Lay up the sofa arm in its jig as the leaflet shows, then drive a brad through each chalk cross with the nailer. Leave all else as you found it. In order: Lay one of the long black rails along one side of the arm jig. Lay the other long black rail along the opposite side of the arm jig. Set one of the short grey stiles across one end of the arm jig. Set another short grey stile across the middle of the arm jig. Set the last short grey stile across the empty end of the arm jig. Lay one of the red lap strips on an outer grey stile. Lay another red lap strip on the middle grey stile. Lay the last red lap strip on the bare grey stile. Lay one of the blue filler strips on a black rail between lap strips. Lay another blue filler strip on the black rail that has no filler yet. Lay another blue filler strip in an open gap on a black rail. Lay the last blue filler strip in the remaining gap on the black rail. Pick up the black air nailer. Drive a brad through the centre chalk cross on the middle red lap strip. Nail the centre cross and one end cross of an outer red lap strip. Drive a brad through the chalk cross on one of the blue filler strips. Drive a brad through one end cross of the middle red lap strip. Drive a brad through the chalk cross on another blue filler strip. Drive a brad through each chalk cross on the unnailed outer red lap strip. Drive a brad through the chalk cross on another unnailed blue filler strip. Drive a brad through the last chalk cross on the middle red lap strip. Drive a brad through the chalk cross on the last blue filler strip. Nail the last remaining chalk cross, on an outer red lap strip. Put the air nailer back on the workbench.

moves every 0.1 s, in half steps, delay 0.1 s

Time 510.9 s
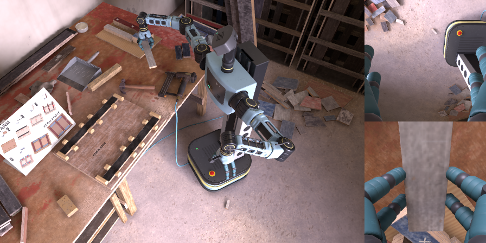C554 R436865671503599490404500470043t519472630i519530631m481530631r481471631e508810656 L555835418500600500454500589111t519566631i519434631m481434631r481566631e623814429

B499531511
B499521507
B500510503
B504502506
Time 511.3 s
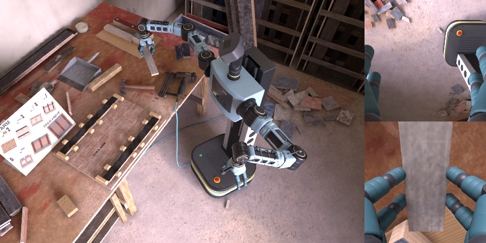C554 R439865659503599490405500468043t519472630i519530631m481530631r481471631e510810646 L563835409500600500452500588111t519566631i519434631m481434631r481566631e630814421

B512499515
B522500527
B532501539
B541503550
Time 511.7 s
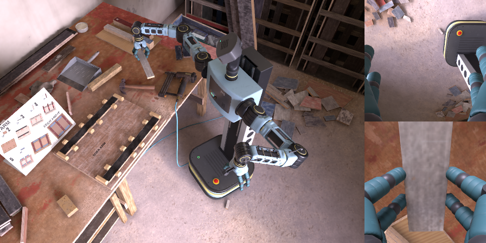C554 R422865646504599490408499461043t519471630i519530631m481530631r481471631e495810636 L565835405500600500446500584111t519566631i519434631m481434631r481566631e631814421

B548504559
B553504566
B557504572
B560505575
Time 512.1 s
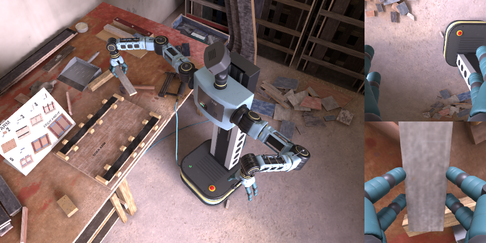C554 R386865599506599491417500444043t519472630i519530631m481530631r481471631e459810605 L573835391500600500430500572111t519566631i519434631m481434631r481566631e635814420

B562506577
B561506576
B559505573
B554504568
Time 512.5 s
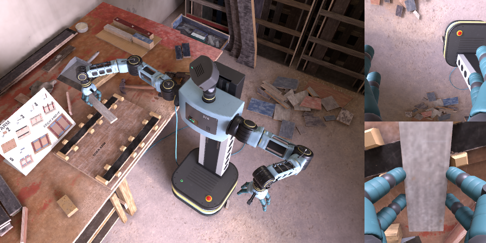C554 R356865537508599493432500427043t519472630i519530631m481530631r481471631e426810560 L585835377500600500416500554111t519566631i519434631m481434631r481566631e639814420

B549503561
B542503553
B534502543
B525501531
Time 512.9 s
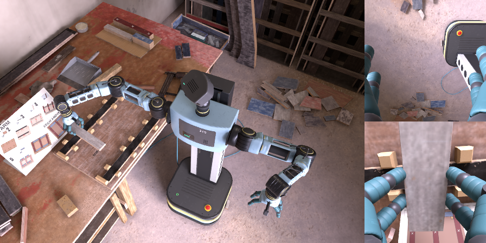C554 R344865490509599494445500417043t519472630i519530631m481530631r481471631e409810524 L596835370500600500408500540111t519566631i519434631m481434631r481566631e642814421

B515500519
hold
hold
hold
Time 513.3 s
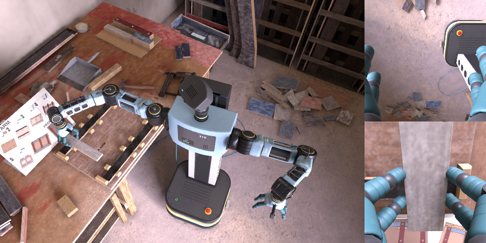C554 R342865481509599495448500415043t519472630i519530631m481530631r481471631e407810517 L598835369500600500407500536111t519566631i519434631m481434631r481566631e643814422

hold
hold
hold
hold
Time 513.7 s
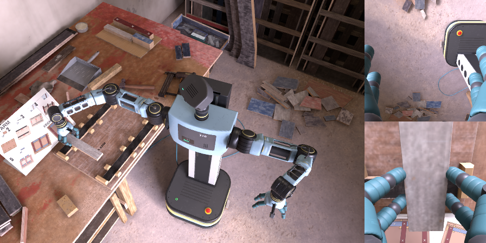C554 R342865481509599495448500415043t519472630i519530631m481530631r481471631e406810517 L598835369500600500407500536111t519566631i519434631m481434631r481566631e643813421

hold
R505502496
R507510483498500499500
R513526464497500496500
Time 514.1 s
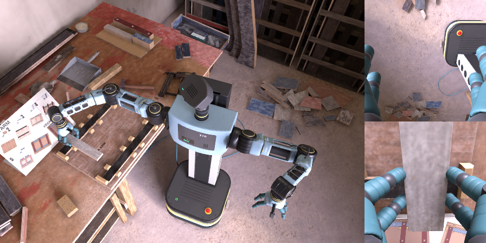C554 R342866480509599494448500415043t519472630i519530631m481530631r481471631e406810517 L598835369500600500407500536111t519566631i519434631m481434631r481566631e643814421

R519538449497500494500
R523548437497498494500
R524552435497498494500
R520550447496500495500
